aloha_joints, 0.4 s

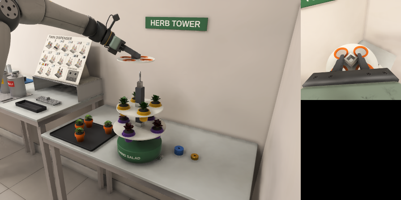R joints -31 27 -21 77 -52 54 -97, 711 28 423, 62 -61 -50, -70 -71 -1, 42. Torso joints 436. Base. Camera -58 -470 560, 82 45 -35, 49 -87 2
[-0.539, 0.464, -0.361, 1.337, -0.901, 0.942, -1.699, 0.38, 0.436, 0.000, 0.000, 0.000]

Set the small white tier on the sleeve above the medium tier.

[-0.555, 0.249, -0.407, 1.640, -1.022, 0.859, -1.621, 0.29, 0.436, 0.000, 0.000, 0.000]
